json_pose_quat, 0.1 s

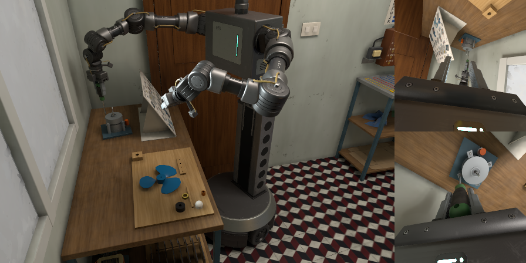R 656 -419 231, 0 0 -100, -41 91 0, 33. L 530 114 327, 0 -78 -62, 100 0 0, 40. Base. Camera 1039 1063 842, -48 -71 -52, -82 57 -2
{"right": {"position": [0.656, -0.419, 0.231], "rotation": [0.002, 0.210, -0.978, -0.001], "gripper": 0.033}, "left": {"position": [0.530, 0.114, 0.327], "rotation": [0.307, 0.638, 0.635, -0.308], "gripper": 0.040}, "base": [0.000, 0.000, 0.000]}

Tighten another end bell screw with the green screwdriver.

{"right": {"position": [0.655, -0.418, 0.231], "rotation": [0.001, 0.468, -0.884, 0.000], "gripper": 0.020}, "left": {"rotation": [0.307, 0.639, 0.634, -0.309]}}
